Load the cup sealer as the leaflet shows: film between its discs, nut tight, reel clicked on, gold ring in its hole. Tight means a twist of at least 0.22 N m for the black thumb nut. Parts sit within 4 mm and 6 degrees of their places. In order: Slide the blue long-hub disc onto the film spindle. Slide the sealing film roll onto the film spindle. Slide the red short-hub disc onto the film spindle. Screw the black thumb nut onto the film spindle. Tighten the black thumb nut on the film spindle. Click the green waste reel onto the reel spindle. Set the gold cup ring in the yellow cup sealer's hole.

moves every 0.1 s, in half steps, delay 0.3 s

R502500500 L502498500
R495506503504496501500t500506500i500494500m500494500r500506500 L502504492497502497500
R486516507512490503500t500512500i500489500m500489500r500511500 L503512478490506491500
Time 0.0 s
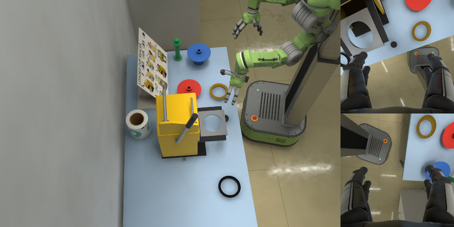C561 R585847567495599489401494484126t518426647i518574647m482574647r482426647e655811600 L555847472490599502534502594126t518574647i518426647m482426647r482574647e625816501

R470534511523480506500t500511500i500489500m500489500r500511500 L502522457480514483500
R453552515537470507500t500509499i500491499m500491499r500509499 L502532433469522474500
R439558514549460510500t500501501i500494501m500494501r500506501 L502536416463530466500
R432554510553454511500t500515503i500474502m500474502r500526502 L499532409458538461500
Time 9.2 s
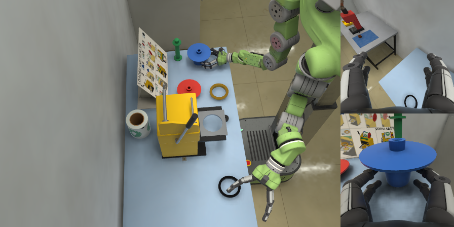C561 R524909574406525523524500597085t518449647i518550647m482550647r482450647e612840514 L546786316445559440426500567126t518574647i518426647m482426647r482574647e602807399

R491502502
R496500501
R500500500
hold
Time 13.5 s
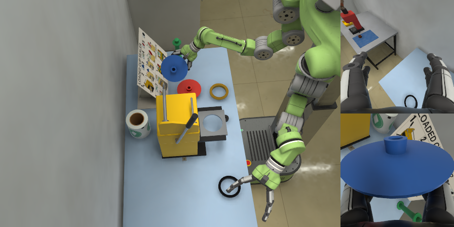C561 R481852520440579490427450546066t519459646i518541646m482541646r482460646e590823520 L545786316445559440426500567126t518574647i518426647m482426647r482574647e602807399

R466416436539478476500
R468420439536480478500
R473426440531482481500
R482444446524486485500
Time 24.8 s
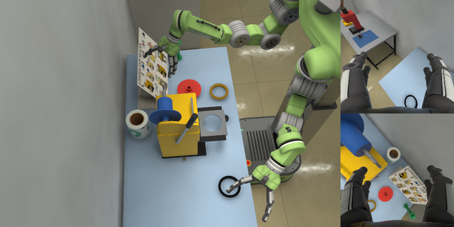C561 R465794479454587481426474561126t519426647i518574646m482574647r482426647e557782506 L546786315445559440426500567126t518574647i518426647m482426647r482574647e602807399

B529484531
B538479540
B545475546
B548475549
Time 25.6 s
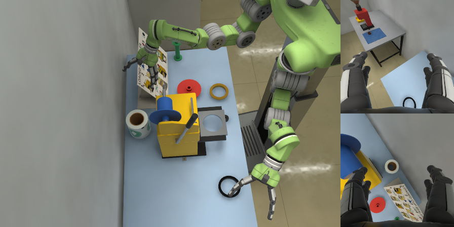C561 R438795459459587472415474546126t519426647i518574646m482574647r482426647e523782503 L548786314458559431414501552126t518574647i518426647m482426647r482574647e588807406

hold
hold
hold
hold
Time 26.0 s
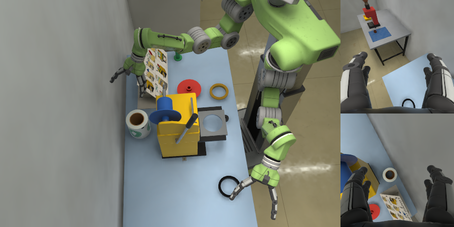C561 R430795450461587470412474540126t519426647i518574646m482574647r482426647e513782501 L550786313463559428411500546126t518574647i518426647m482426647r482574647e584807408

hold
hold
hold
hold
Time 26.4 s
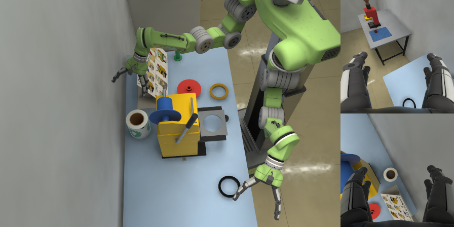C561 R432794450460587470412474540126t519426647i518574646m482574647r482426647e513782501 L551786313463559428411500546126t518574647i518426647m482426647r482574647e584807408

hold
hold
R501514504496502499500 Le500492508
R496534507492506500500
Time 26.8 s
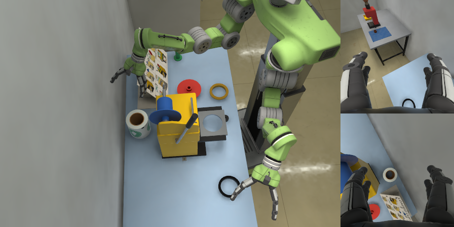C561 R431794450460587470412474540126t519426647i518574646m482574647r482426647e513782501 L551786313463559428411500546126t518574647i518426647m482426647r482574647e584807408

R493562511487510501500
R495586513482512500500
R494600515478514499500
R494608515475516500500
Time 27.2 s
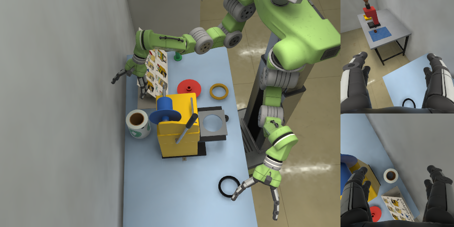C561 R430802451459585467414476545126t519426647i518574646m482574647r482426647e515787503 L551786313463559428411500546126t518574647i518426647m482426647r482574647e584806409

R492612515475516500500
R492612515475516500500 L501498502
R492612517475518500500
R492610515475516500500
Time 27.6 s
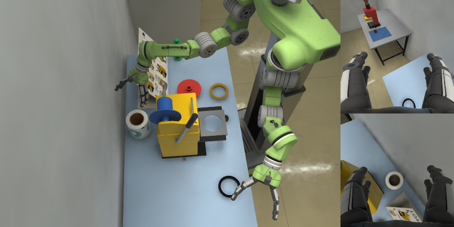C561 R428825453456579458420486558126t519426647i518574646m482574647r482426647e522803510 L551786313463559428411500546126t518574647i518426647m482426647r482574647e584806409

R495602511479512501500
R498594510485510501500
R501582506492506500500
R500566502
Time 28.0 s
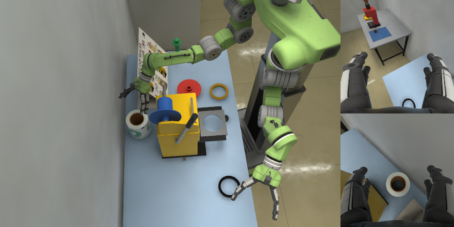C561 R426849455451571450427498568126t519426647i518574646m482574647r482426647e528815515 L551786313463559428411500546126t518574647i518426647m482426647r482574647e584806409

R500546502
R501530502
R502512500
hold
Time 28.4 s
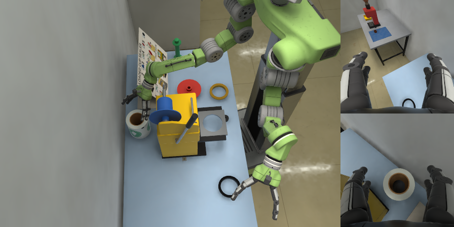C561 R426864456450570449429500570126t519426647i518574646m482574647r482426647e530819515 L551786313463559428411500546126t518574647i518426647m482426647r482574647e584806409

hold
R501498502
hold
hold
R500498500
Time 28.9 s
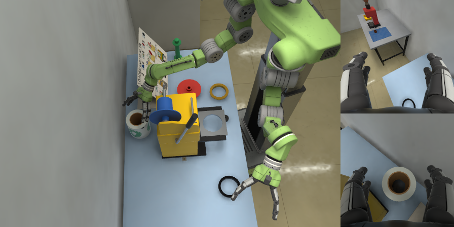C561 R426866456450570449429500570126t519426647i518574646m482574647r482426647e530820515 L551786313463559428411500546126t518574647i518426647m482426647r482574647e584806409

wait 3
Rt500498499i500501499m500502499r500498499
Rt500491495i500509496m500509495r500491495
Rt500482488i500519489m500519489r500481489
Rt500478484i500524485m500524485r500476485
Rt500482486i500520486m500520486r500480486
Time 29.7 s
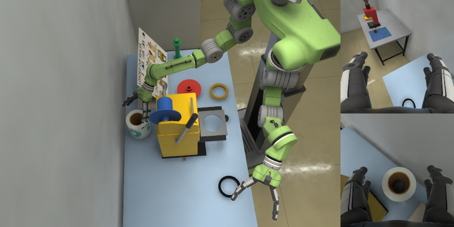C561 R426866456450570449429500570126t519425646i518575646m482575646r482425646e530820515 L551786313463559428411500546126t518574647i518426647m482426647r482574647e584806409

hold
hold
hold
hold
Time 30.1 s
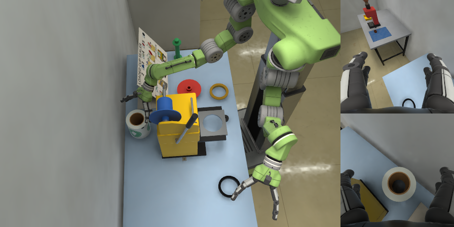C561 R426866456450570449429500570126t519400628i518601630m482601630r482399630e530820515 L551786313463559428411500546126t518574647i518426647m482426647r482574647e584806409

R500508502500502502500t500506504i500493504m500493504r500507504
R500520502t500512509i500487508m500487508r500513508
R501534504500502500500t500511509i500487509m500487509r500513509
R499548506t500511509i500488508m500488508r500512508
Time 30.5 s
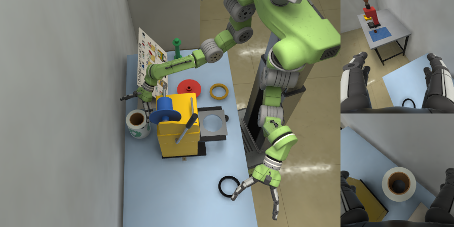C561 R426867456449569449429500571126t519402630i518598631m482598632r482403632e530820515 L551786313463559428411500546126t518574647i518426647m482426647r482574647e584806409

R499556504500502500500t500510508i500493505m500493505r500506505
R500556502t500505503i500493504m500493504r500507504
R501558502t500501500i500497501m500497501r500503501
R501556502t500508503i500485506m500485506r500515506
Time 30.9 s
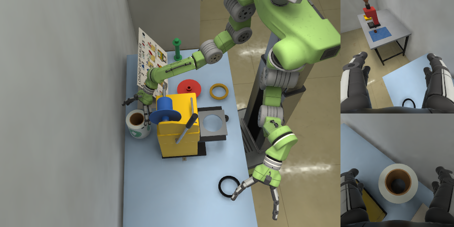C561 R425876456449570450430500571126t519415640i518586640m482586640r482415640e529822515 L551786313463559428411500546126t518574647i518426647m482426647r482574647e584806409

R503552503t500501501i500499501m500499501r500501501
R503546503t500505502i500493503m500493503r500508503
R501536502t500500501i500503500m500503500r500497500
R501526502t500499500i500503499m500504499r500496499
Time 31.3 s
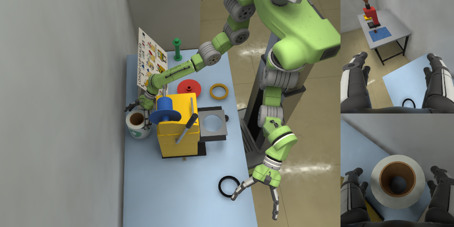C561 R425889456449570450430500571126t519421643i518576644m482576644r482424644e527824514 L551786313463559428411500546126t518574647i518426647m482426647r482574647e584806409

R501516502m500505498r500495498
R501510502
R502504500r500499499
hold
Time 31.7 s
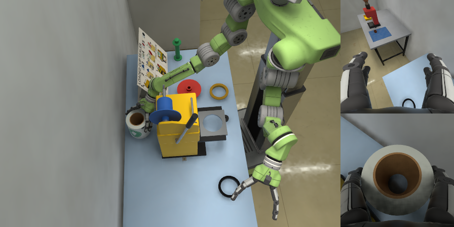C561 R425895456448569450430500571126t519420643i518580643m482580643r482420644e525825514 L551786313463559428411500546126t518574647i518426647m482426647r482574647e584806409

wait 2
Rt500501501i500498502m500497502r500502502
Ri500492504m500492504r500508504
Ri500499500m500488504r500513504
Ri500501499m500488502r500513502
Ri500502499m500490501r500510501
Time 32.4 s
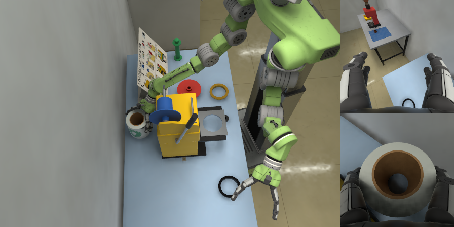C561 R425896456448569450430500572126t519419643i518580644m482578644r482421644e525825514 L551786313463559428411500546126t518574647i518426647m482426647r482574647e584806409

hold
Rt500504501i500498501m500497501r500501500
Rt500518506i500475508m500475504r500524503
Rt500533508i500451509m500450501r500548500
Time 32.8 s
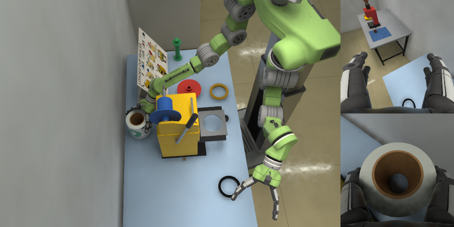C561 R425896456449570450430500571126t519419643i518581643m482568646r482434647e525825514 L551786313463559428411500546126t518574647i518426647m482426647r482574647e584806409

Rt500542506i500437503m500432492r500566491
Ri500443502m500432491r500567490
Rt500533504i500448502m500430490r500568489
Rm500430489r500569488
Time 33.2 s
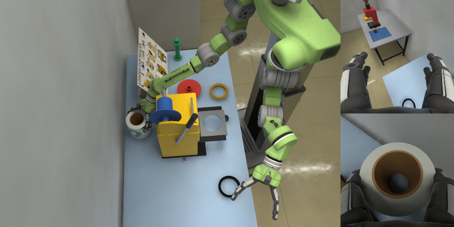C561 R425896456448569450430500572120t519432647i518568646m482565647r482436647e525825514 L551786313463559428411500546126t518574647i518426647m482426647r482574647e584806409

Rr500568489
Rm500431490r500567490
hold
R501494502
R501486502i500450502m500430489r500568489
R500468502
R498446500
R498426500t500531504m500431490r500567489
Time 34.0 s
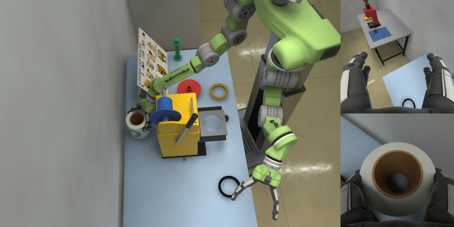C561 R426896456449570450430500572117t519434647i518567646m482565647r482437647e526825514 L551786313463559428411500546126t518574647i518426647m482426647r482574647e584806409

R503414503
R501406502
R500404502
R498404501
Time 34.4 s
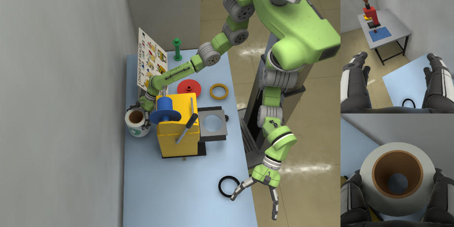C561 R425886456449570450430500572117t519434647i518567646m482565647r482437647e529823515 L550786313463559428411500546126t518574647i518426647m482426647r482574647e584806409

R500406502498500501500
R500404500t500530504m500430489r500568489
R502404500500498502500
R502400499500494508500
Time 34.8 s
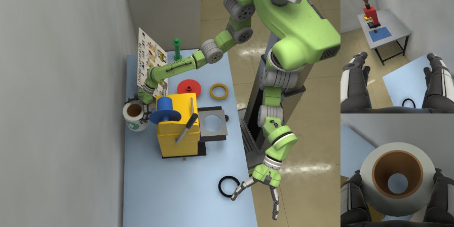C561 R426867457449570450430500572117t519434647i518567646m482565647r482437647e530819516 L551786313463559428411500546126t518574647i518426647m482426647r482574647e584806409

R505400497501490515500
R505402497503484521500
R508410500508476527500i500451502
R511426507513472532500
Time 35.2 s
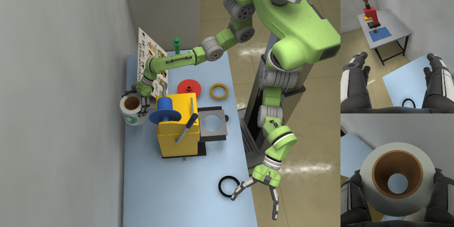C561 R426848456447568449428497570117t519434647i518566646m482565647r482436647e531815516 L551786313463559428411500546126t518574647i518426647m482426647r482574647e584806409

R513440515516468535500
R513450522521466534500
R513454524520466536500t499529504i500452502m500429488r500567490
R513456522520464536500
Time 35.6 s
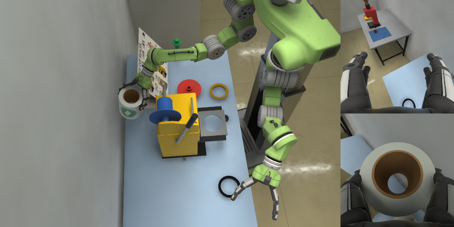C561 R428831457444560443419473551117t519433647i518566646m482565647r482436647e533814517 L551786313463559428411500546126t518574647i518426647m482426647r482574647e584806409

R513460524522466536500
R513458524522466536500
R515458522520466536500
R513456522520466536500i500453503m500430489
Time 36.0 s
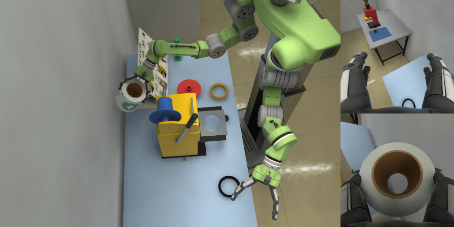C561 R430823461445556438419448526117t518433646i518566646m482565647r482436647e535815520 L551786313463559428411500546126t518574647i518426647m482426647r482574647e584806409

R513458522522466536500
R513460524522466536500
R511462521522466536500
R506468516522466536500
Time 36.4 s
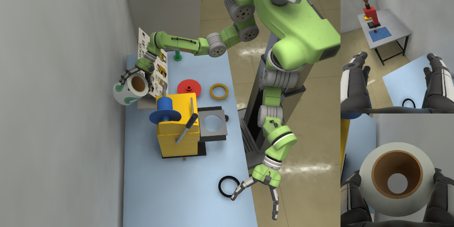C561 R433815466447551432436424492117t518433646i518566646m482564647r482436647e534815522 L551786313463559428411500546126t518574647i518426647m482426647r482574647e584806409

R503472513522466536500i500454502m500429488r500568490
R500478510522468536500
R498482508522468538500
R500482508522468538500
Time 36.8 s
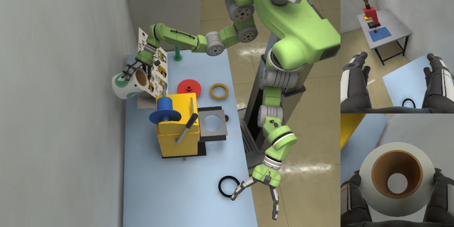C561 R434809469451550428460414467117t518433646i518566646m482564647r482436647e531815523 L551786313463559428411500546126t518574647i518426647m482426647r482574647e584806409

R500482508522468538500
R500482508522468538500
R498482508522470538500
R498482508522470538500t500529505i500455503r500569490
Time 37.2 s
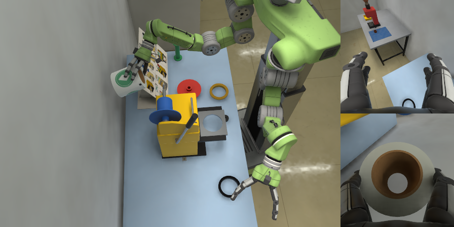C561 R433806470456549425500416445117t518433646i518566646m482564647r482436647e527814524 L550786313463559428411500546126t518574647i518426647m482426647r482574647e584806409

R500482508522468538500
R500482508522468538500
R498482508522470538500
R498482508522470538500
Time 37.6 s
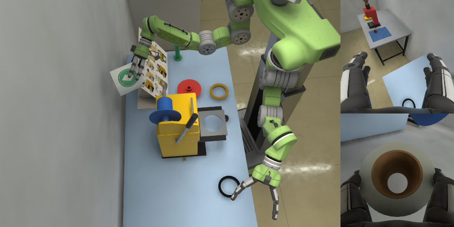C561 R432804471460550423533430437117t518433646i518566646m482564647r482436647e522813524 L551786313463559428411500546126t518574647i518426647m482426647r482574647e584806409

R500480508522468538500
R500480508522468538500
R501482506520470536500
R501482506520470536500t500528504i500456503m500429489r500570489
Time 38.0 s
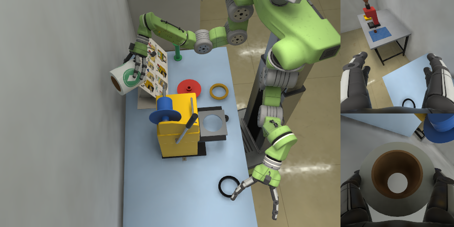C561 R431801473465553423569459440117t518433646i518566646m482564647r482436647e517811524 L551786313463559428411500546126t518574647i518426647m482426647r482574647e584806409

R500482508522468538500
R498482508522468538500
R499480506520470538500
R501482506520470538500
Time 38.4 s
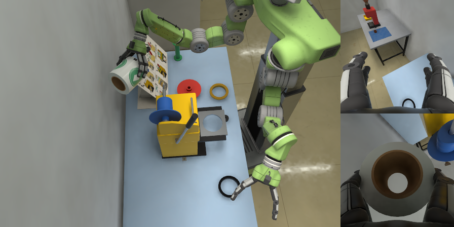C561 R431798474468557424589490455117t519433646i518566646m482564647r482436647e512808524 L551786313463559428411500546126t518574647i518426647m482426647r482574647e584806409

R502482507522470538500r500571488
R501480506520470536500
R500482508520468536500
R500480508522468538500
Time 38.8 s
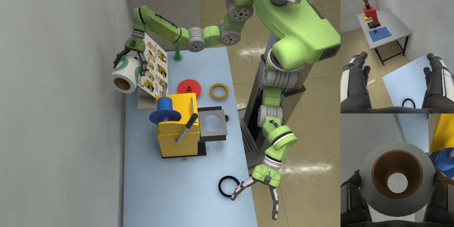C561 R430796475469560426595519476117t519433646i518566646m482565647r482436647e509806524 L550786313463559428411500546126t518574647i518426647m482426647r482574647e584806409

R500480508522470538500
R501482506520470536500
R501482506520470536500t500526504i500456503m500430489r500572488
R501482506519472533500
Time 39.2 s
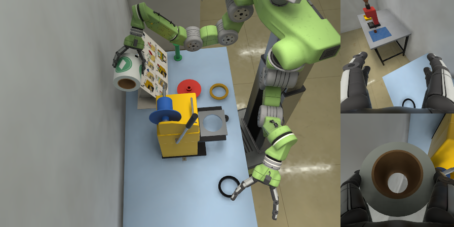C561 R429793476469564430588547505117t519434646i518566646m482565647r482436647e505804523 L550786313463559428411500546126t518574647i518426647m482426647r482574647e584806409

R502482507517474531500
R502486507513480524500
R503488505507488514500
hold
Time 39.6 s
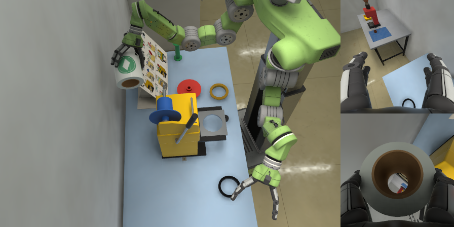C561 R428791477468567433569565532117t519434646i518566645m482565647r482437647e503803523 L551786313463559428411500546126t518574647i518426647m482426647r482574647e584806409

hold
R503494503498500500500
hold
hold
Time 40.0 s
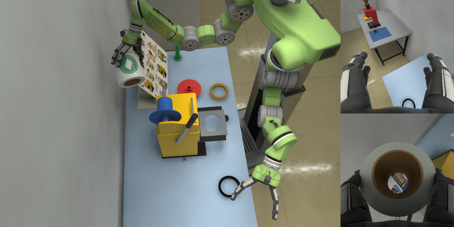C561 R428790477467568434560569541117t519434646i518566645m482565647r482437647e502802522 L551786313463559428411500546126t518574647i518426647m482426647r482574647e584806409

B492498500
B478496500
B464493500
B453491500
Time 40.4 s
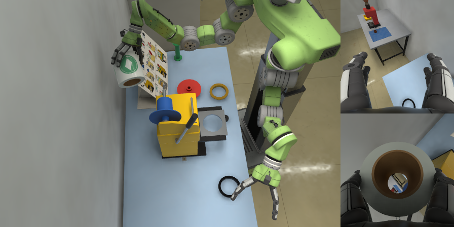C561 R428791478467568435560568541117t519434646i518566645m482565647r482437647e503802523 L551787314463559428411501546126t518574647i518426647m482426647r482574647e585806410

B446489501
B445489501
R500496502 B448490500
B456492500
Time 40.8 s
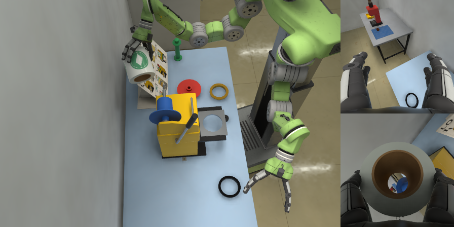C561 R446790487467568434560569541117t519434646i518566645m482565647r482437647e521803532 L569786323463558428411500546126t518574647i518426647m482426647r482574647e603806419

Ri500457503m500429489 B468494500
B483497500
hold
hold
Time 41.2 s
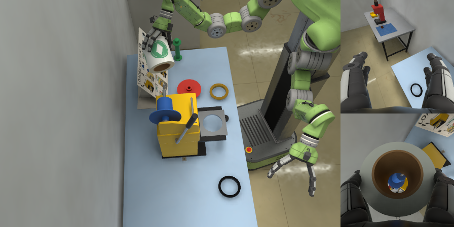C561 R465789497467567434559569541117t519434646i518567645m482565647r482437647e538802541 L588785333463558428411500546126t518574647i518426647m482426647r482574647e620806428

hold
hold
hold
hold
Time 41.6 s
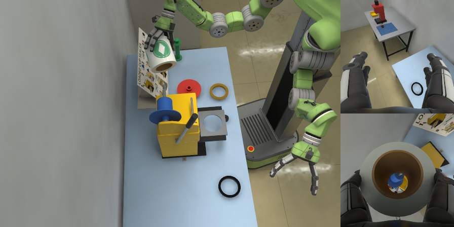C561 R463790496467568434560569541117t519434646i518567645m482565647r482437647e539802542 L586786332463559428411500546126t518574647i518426647m482426647r482574647e621806429

hold
hold
hold
hold
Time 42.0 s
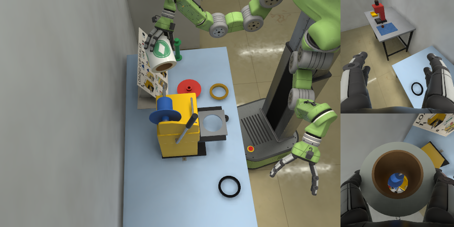C561 R465789497467568434560569541117t519434646i518567645m482565647r482437647e539802542 L588786333463558428411500546126t518574647i518426647m482426647r482574647e621806429

R505506503495504497500
R509522506492508492500
R510550509488516483500
R511570507481522477500
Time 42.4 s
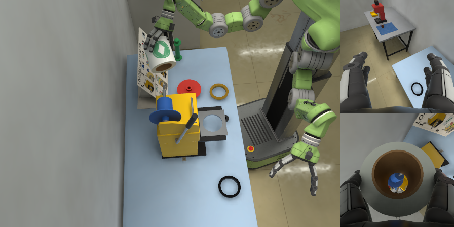C561 R464791496467567434561569540117t519434646i518566645m482565647r482437647e539803542 L587786333463559428411500546126t518574647i518426647m482426647r482574647e621806429

R511588507478526472500
R510590502478528472500i500458504m500428489
R510576486481524475500
R510554467486518482500
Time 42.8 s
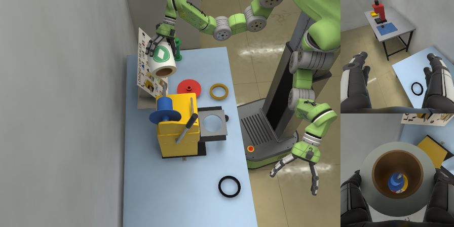C561 R466806497468565431577561521117t519434646i518567645m482565647r482437647e547813544 L588786333463559428411500546126t518574647i518426647m482426647r482574647e621806429

R511528445490510489500
R509508428m500427488
R508496424
R506492432
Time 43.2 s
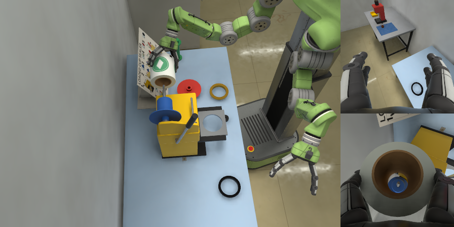C561 R467821488467563429587549504117t519434646i518567645m482565647r482437647e554820542 L587786333463559428411500546126t518574647i518426647m482426647r482574647e621806429

R506490450
R506490468498500501500
R505490489
hold
